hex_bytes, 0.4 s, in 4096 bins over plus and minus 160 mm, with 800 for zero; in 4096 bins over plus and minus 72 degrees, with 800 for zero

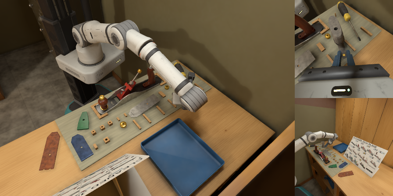R 162 658 576, 0 74 67, 100 0 -1, 16. Camera 1510, 1 75 66, 100 -1 0

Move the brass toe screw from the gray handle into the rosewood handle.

8048037FE800800800E88
